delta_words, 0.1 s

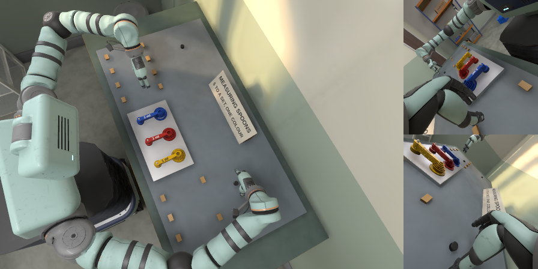R 202 833 75, 0 100 0, -17 0 99, 59, tips 13 -10 103, 13 87 105, 5 37 62. L -172 801 460, 1 100 -1, -44 1 90, 25, tips 12 -20 105, 18 -58 106, 3 -59 105. Base. Camera 898, 7 95 29, 100 -8 0

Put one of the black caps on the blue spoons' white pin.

R right 0 open 1t500500500i501502499m500500500 L left 12 down 2 away 54 cw 1 open 1t500501500i500500500m500500500 B500500500
